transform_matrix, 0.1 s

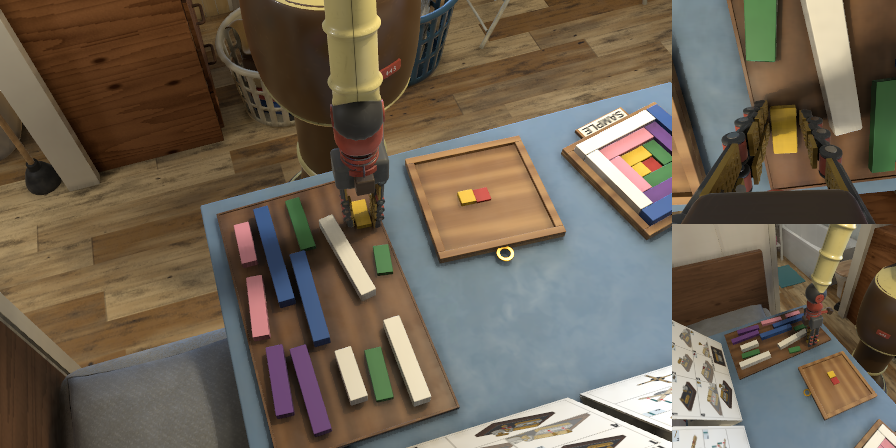R 425 -265 34, 0 0 -100, -47 -89 0, 35. Camera 966 -683 1046, -46 30 -84, 62 78 -6
matrix: 0.885 -0.465 0.000 0.425 -0.465 -0.885 0.000 -0.265 0.000 0.000 -1.000 0.034; gripper: 0.035

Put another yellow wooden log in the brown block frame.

gripper: 0.020
